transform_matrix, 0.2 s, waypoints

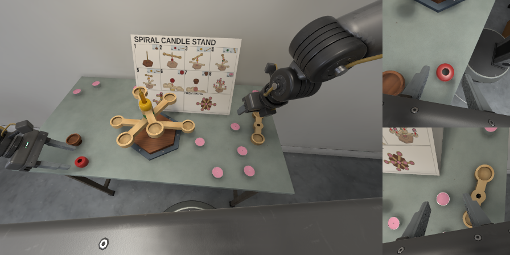R 461 -232 868, 42 6 -90, 14 -99 0, 58. L 348 397 803, 7 -57 -82, -99 -12 0, 58. Base. Head -4 55. Camera 122 -4 1270, 57 -4 -82, -6 -100 0
right matrix: 0.896 0.140 0.421 0.461 0.125 -0.990 0.063 -0.232 0.426 -0.004 -0.905 0.868; gripper: 0.058
left matrix: 0.100 -0.992 0.072 0.348 -0.813 -0.123 -0.570 0.397 0.574 -0.001 -0.819 0.803; gripper: 0.058
base: 0.000 0.000 0.000
head: -0.061 0.967

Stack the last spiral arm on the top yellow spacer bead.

right matrix: 0.918 -0.100 0.384 0.460 -0.092 -0.995 -0.038 -0.275 0.385 -0.001 -0.923 0.839
left matrix: 0.100 -0.992 0.072 0.348 -0.813 -0.123 -0.570 0.397 0.574 -0.002 -0.819 0.803
head: -0.058 0.966
